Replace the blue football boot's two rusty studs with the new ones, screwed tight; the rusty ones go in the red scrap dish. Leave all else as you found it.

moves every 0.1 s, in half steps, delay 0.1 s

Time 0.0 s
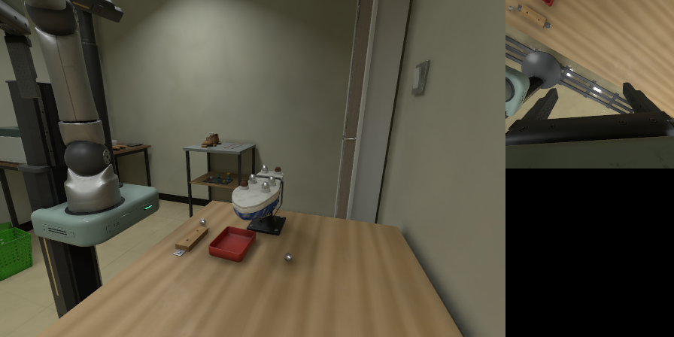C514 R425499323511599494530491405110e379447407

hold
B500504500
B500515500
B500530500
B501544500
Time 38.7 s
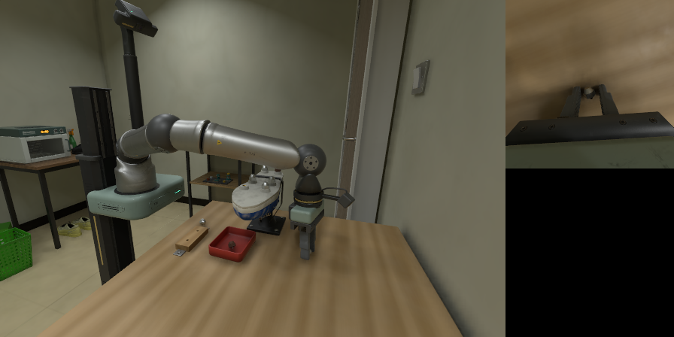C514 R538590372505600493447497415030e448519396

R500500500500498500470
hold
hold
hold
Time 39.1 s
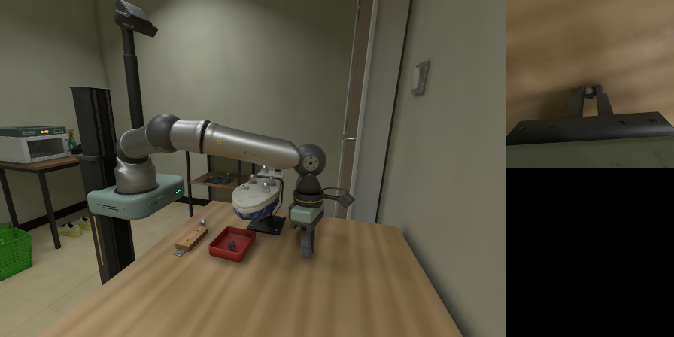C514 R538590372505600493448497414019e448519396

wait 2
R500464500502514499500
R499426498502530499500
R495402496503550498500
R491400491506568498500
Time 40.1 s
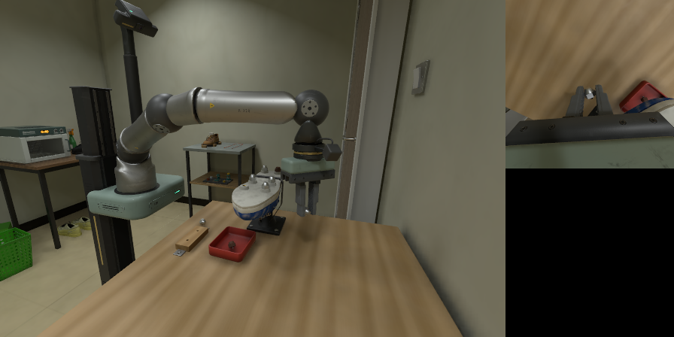C514 R534560368503600496404502471019e447507400

R447492452506578501500
R448498451504576502500
R449502452504576502500
R451502454504576502500e466498480
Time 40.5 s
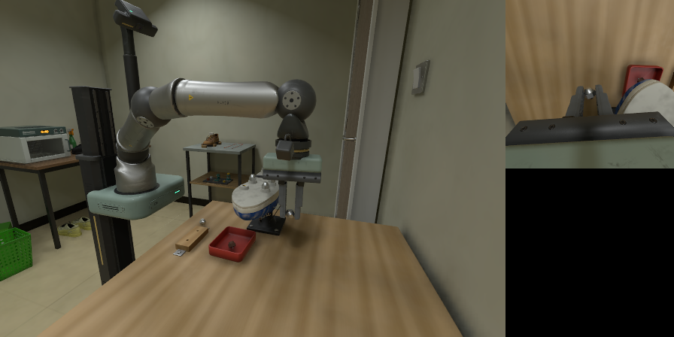C514 R522558358501600499405501530019e440503396

R448500454504578502500
R448500454502578503500
R449500452502576503500
R449502452503576505500
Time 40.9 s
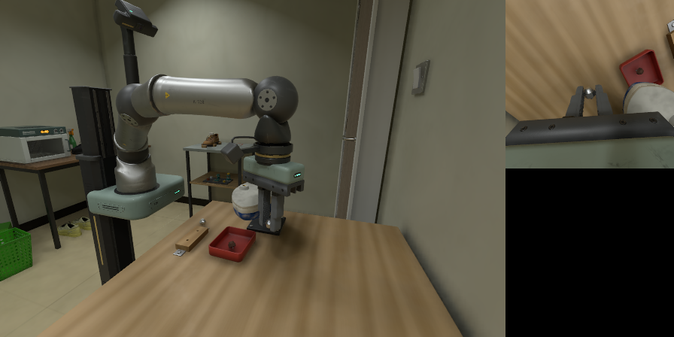C514 R511558348499600501438498578019e434502393

R449514452502578506500
R454530459502578506500
R464554469501576504500
R475578478499576506500e486524480
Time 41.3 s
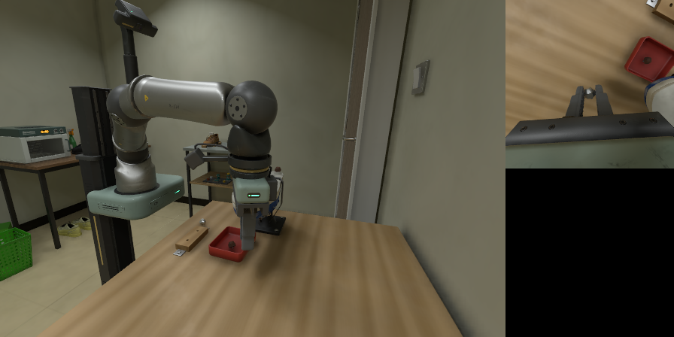C514 R500563338497600504492495600019e430502390

R486596488500576507500e497538482
R491602491502570506500e504542485
R495586496501550504500e505534489
R497562500498528501500e501522492
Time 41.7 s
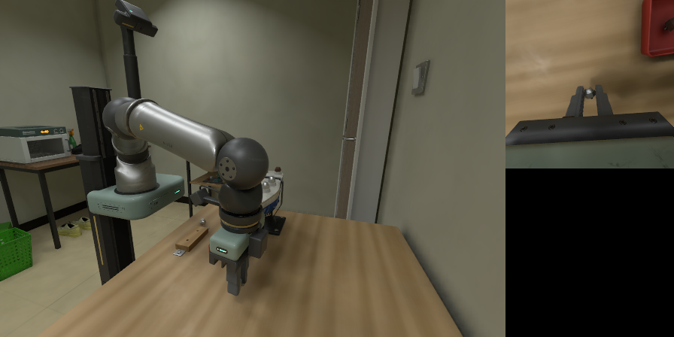C514 R497584335495600507545496589019e429510386

R501532502
R500508500500502500511
hold
hold
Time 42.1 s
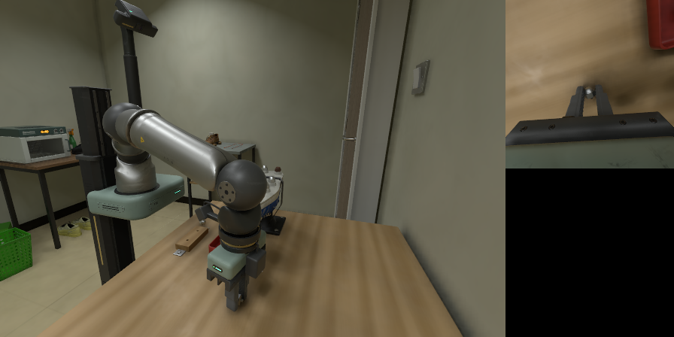C514 R497590335495600507552496585019e429513385

hold
hold
hold
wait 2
R502484499495494489500
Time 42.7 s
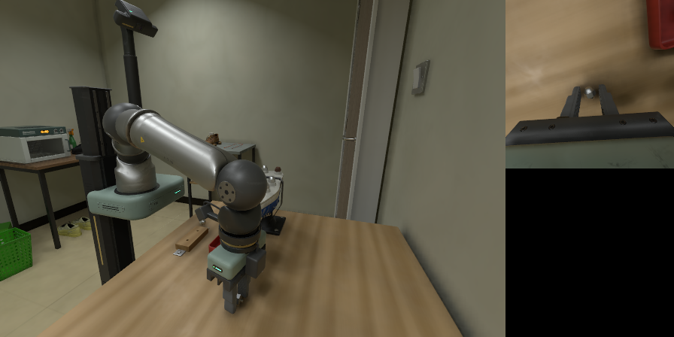C514 R497590335495600507552496586030e429513385

R502470499490484475500
R497468500482474461500
R499480498477470453500
R497486500477474457500
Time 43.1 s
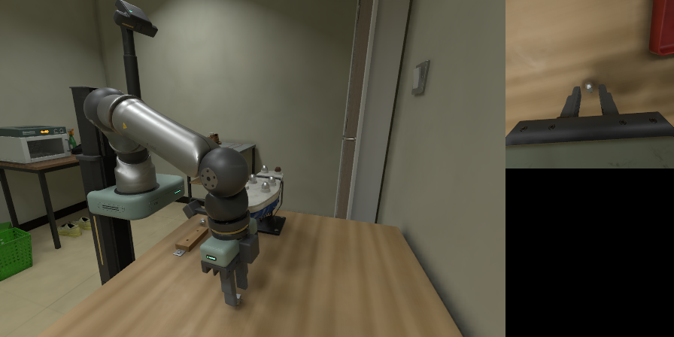C514 R497585335512599499541496591030e417503384

R500492500483480468500e428480492
R501496502491488484500
hold
hold
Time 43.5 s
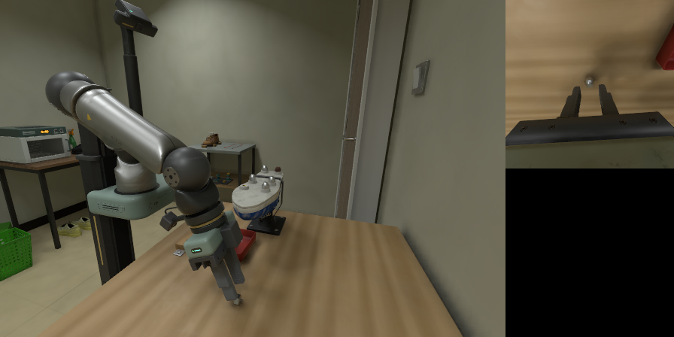C514 R497583335536593490526500597030e402497383

hold
R500508500499502491500
R500518500496502483500
R499522498497502485500
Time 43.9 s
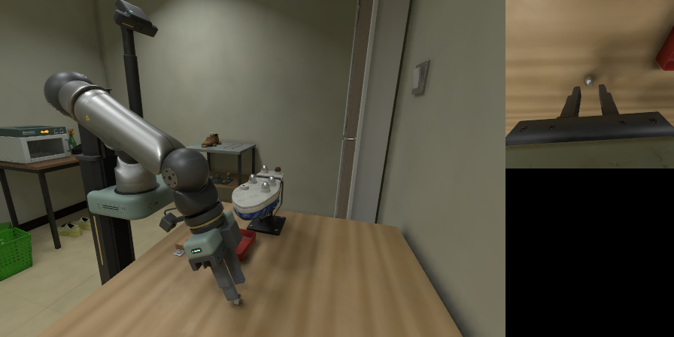C514 R497584335538592490526500597030e401497383

R500522500499502491500
R500520500
R500516500499500498500
hold
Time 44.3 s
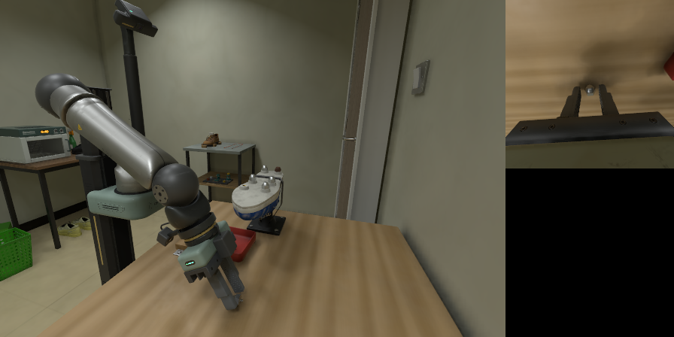C514 R497588335545589488527500596030e398498381

hold
R500502500
R500502500500500500470
hold
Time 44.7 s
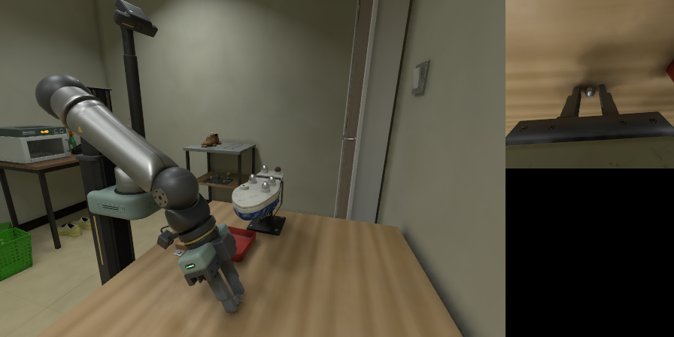C514 R497589335545588487527500596030e398499381

hold
hold
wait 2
R500468500491492501500
R502434499482480503500
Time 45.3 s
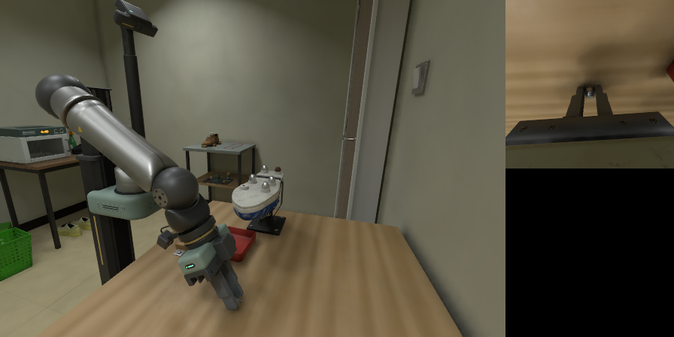C514 R497589335545588487526501596018e398498381

R500410500467466506500e484452526
R500408500455456509500e484444533
R499410506450452513500e489440540
R502420510450450516500e493442542
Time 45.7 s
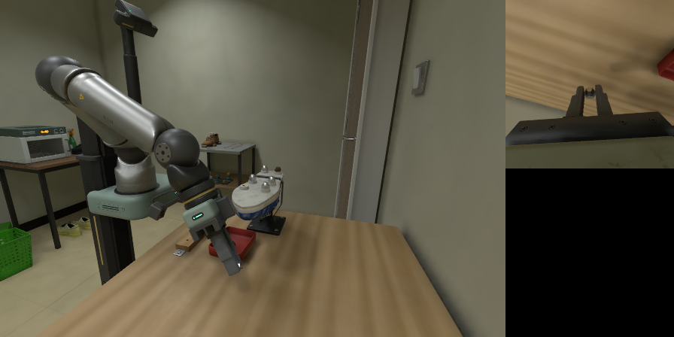C514 R497570335545586475498528596018e395488387

R503428518449450518500e495444545
R500438524449454521500e498444550
R501450536450454523500e506442557
R502462545451454525500e513442564
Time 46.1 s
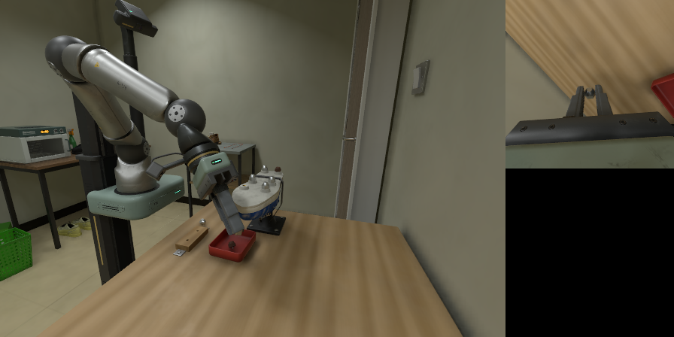C514 R497555340545580460460558571018e394476397

R503468549450456526500e518444568
R504470551449458528500e520450569
R502470552450460533500e520456567
R501470553451462535500e516462565
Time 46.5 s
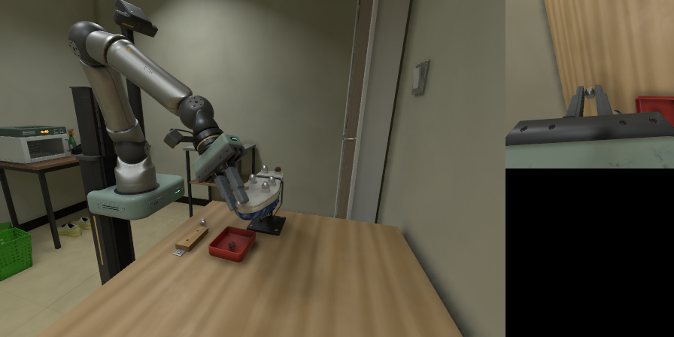C514 R498547351544571446429565527018e398463412

R501468553451464535500e514468561
R502468555450464537500e513472560
R503466559450466540500e511474558
R503466564451468542500
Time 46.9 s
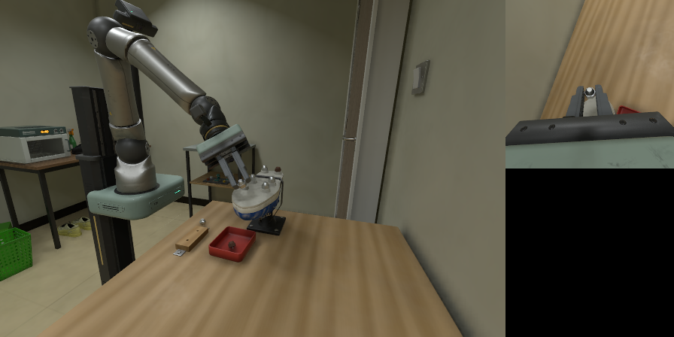C514 R498540363543560433412543482018e401456426

R503474571452470543500
R502486572456474541500
R502512552470484526500
R503534525486492512500
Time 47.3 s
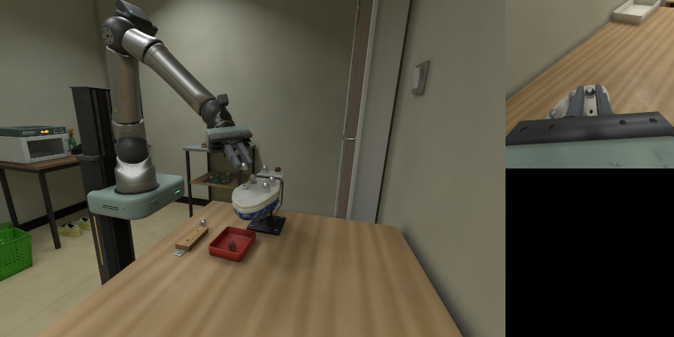C514 R499536378542548423411504454018e404452437

R502530506
hold
hold
hold
hold
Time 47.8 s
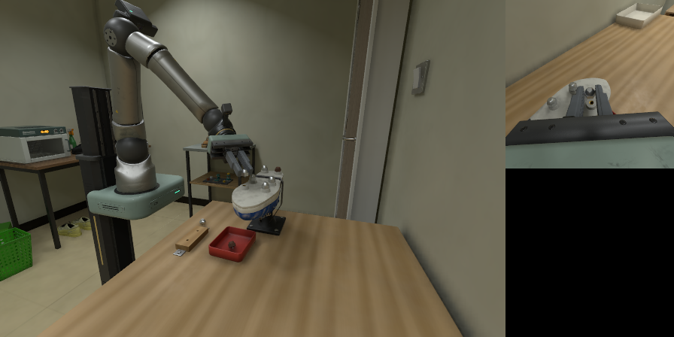C514 R499540380542547422412500453018e407453434

R498514501
R497528502
R497530502
R500522503e508512477
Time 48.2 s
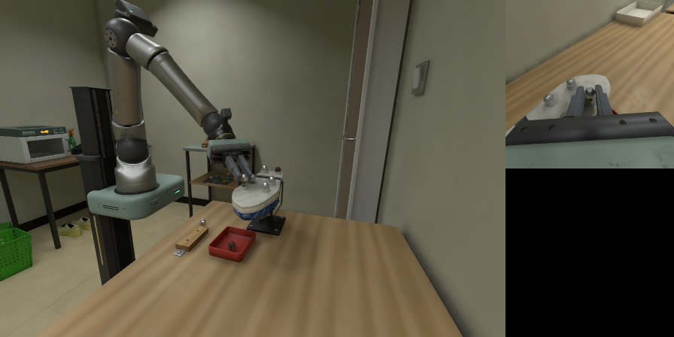C514 R498544380542547422412500453018e408454432

hold
R500504500
hold
hold
R499500498500500500512
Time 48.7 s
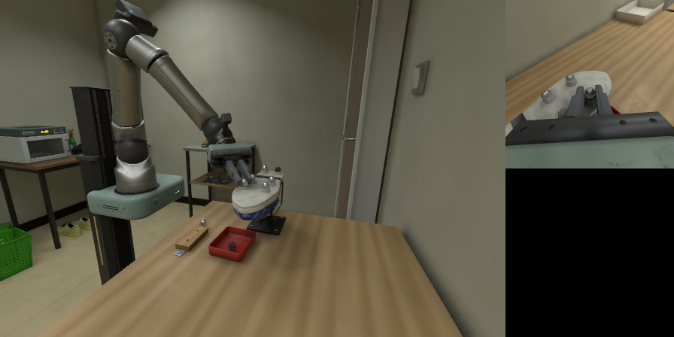C514 R499546381542547422412500453018e409456429

hold
hold
hold
R500500500507498510500
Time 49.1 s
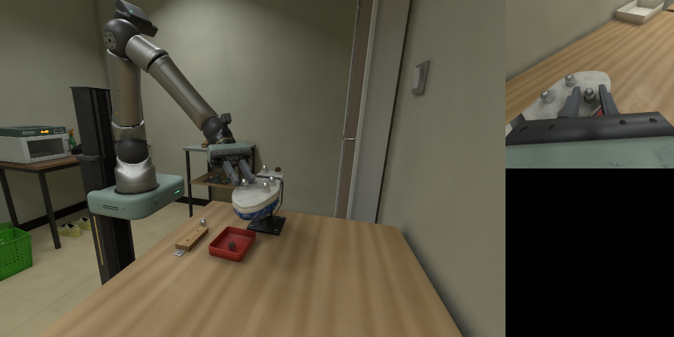C514 R498546380542547422412500453030e409456429

R499498498520494525500
R499498498530488535500
R500500500534484537500e482498495
R503502500535482539500e481516452
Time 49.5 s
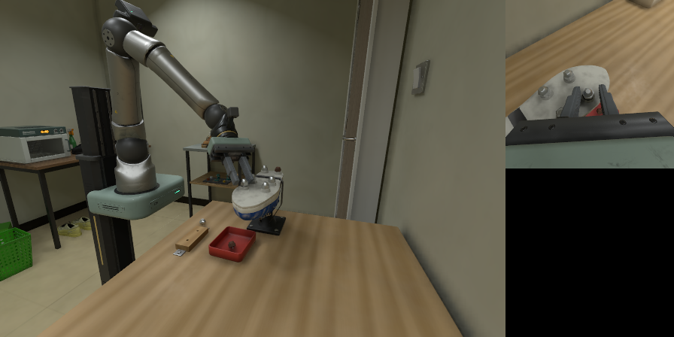C514 R498546380535566434416491447030e407454433

R503504500542478542500e480540406
R500504503548474544500e487560384
R498502504554470545500
R499502506557466543500e524590392
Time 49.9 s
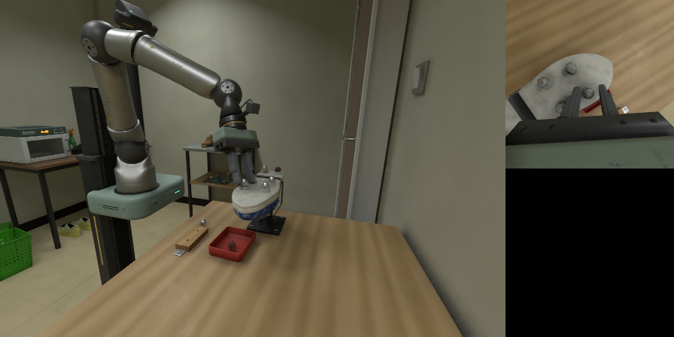C514 R498547380518592465430487430030e403461416

R499504506549470532500
R498508504535480522500
R499506506519488513500
hold
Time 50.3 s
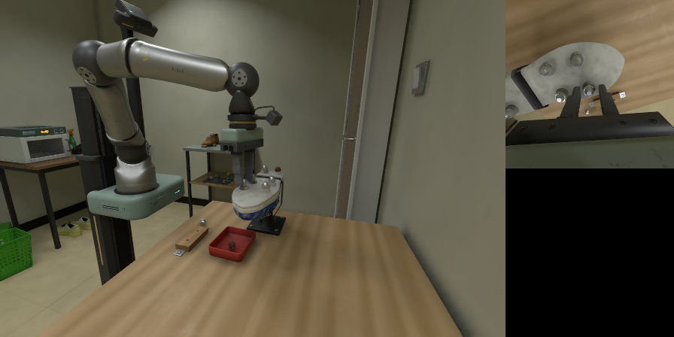C514 R498547381501600499447500415030e408477398

hold
hold
hold
hold
R500500500500500500470
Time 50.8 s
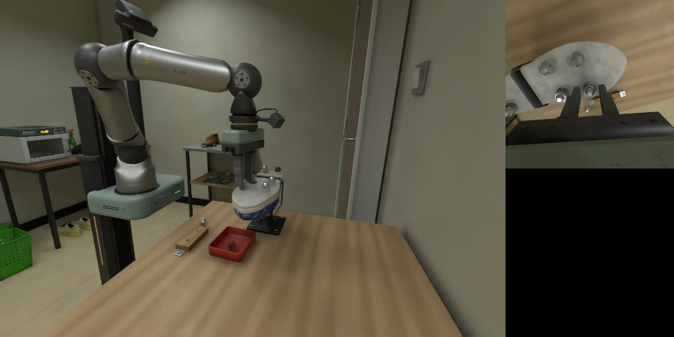C514 R498548381500600500447500415030e410479397

hold
hold
hold
R500500500500514500500
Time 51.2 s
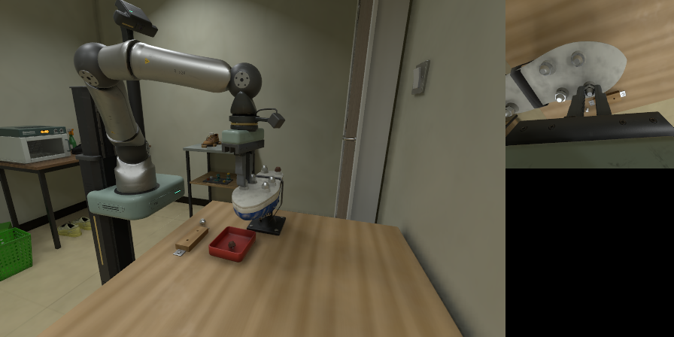C514 R498548381500600500447500415016e410479397

R500502500500554500500
R500502500500590500500e507482520
R500502500500604500500
R500502500500606500500
